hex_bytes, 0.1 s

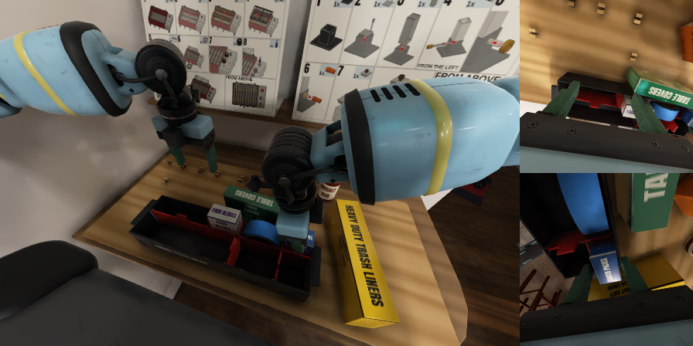R 87 358 175, 22 97 -6, 29 -1 96, 46. L -157 281 325, 0 100 0, 95 0 -30, 82. Base. Camera 477, 0 70 72, 100 0 0

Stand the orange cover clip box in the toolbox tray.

8258A67877E881F77293E800800800800800800416800800800
